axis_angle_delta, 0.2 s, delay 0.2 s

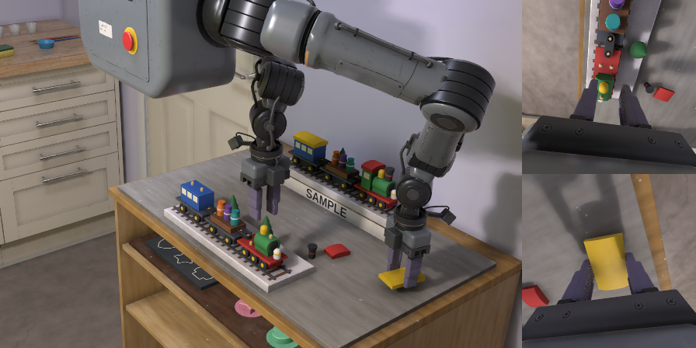R 372 -351 44, 0 0 -100, -23 -97 0, 50. L 178 -116 153, 0 0 -100, 100 -2 0, 35. Base. Camera -677 -1137 871, 58 70 -43, 78 -62 4

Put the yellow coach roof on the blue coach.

right position: -3.6 8.5 3.0; rotation: 0.00 0.02 -1.00 13.7; gripper: 4.3
left position: 6.0 7.5 -0.9; rotation: 0.00 0.00 -1.00 12.8; gripper: 5.8
base: 0.0 0.0 0.0
